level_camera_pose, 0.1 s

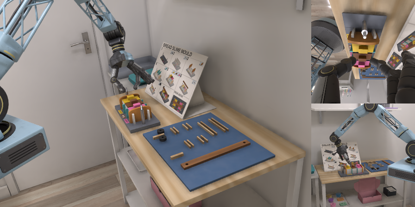R -182 496 1297, 18 90 -41, 93 -2 37, 38, tips 0 -32 175, 30 111 168, 0 30 178, -30 111 168. Camera 633, -4 42 91, 99 11 0
R455624574518590459593498537038t500500500i500500500m500500500r500500500

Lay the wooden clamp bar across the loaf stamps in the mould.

R455616574517590459593499537040t500499500i500512491m500501500r500512491
